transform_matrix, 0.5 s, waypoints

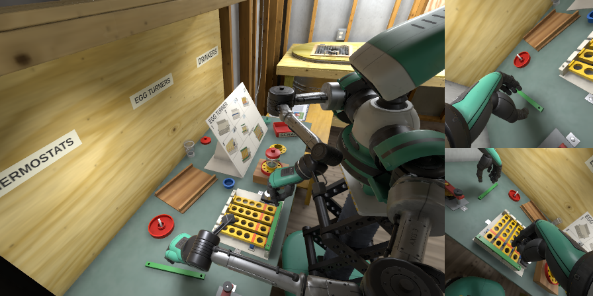R 327 158 176, 1 0 -100, 99 -13 1, 0, tips 15 54 116, 24 50 125, 4 47 124, -13 51 122, -28 53 109. L 575 340 112, -2 -2 -100, -84 54 1, 45, tips 15 -18 124, 21 -77 126, 4 -79 125, -12 -80 121, -28 -78 109. Base. Camera 397 648 754, 16 -79 -60, -99 -15 -7
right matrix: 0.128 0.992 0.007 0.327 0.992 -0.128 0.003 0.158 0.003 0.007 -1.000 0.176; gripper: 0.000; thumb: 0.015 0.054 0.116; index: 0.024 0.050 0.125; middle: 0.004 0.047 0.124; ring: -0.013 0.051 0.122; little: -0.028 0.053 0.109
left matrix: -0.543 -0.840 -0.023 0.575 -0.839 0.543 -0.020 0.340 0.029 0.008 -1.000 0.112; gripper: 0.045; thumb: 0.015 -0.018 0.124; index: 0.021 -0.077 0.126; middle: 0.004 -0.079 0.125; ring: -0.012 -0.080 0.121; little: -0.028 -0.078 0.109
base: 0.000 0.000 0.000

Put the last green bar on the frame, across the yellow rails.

right matrix: 0.128 0.992 0.004 0.327 0.992 -0.128 0.000 0.157 0.000 0.004 -1.000 0.260; thumb: 0.010 0.043 0.119; index: 0.027 0.055 0.126; middle: 0.003 0.049 0.125
left matrix: 0.254 -0.967 0.012 0.611 -0.965 -0.254 -0.063 0.335 0.063 0.005 -0.998 0.108; gripper: 0.030; thumb: 0.015 -0.023 0.124; index: 0.021 -0.067 0.126; middle: 0.004 -0.070 0.125; ring: -0.012 -0.069 0.121; little: -0.028 -0.071 0.109
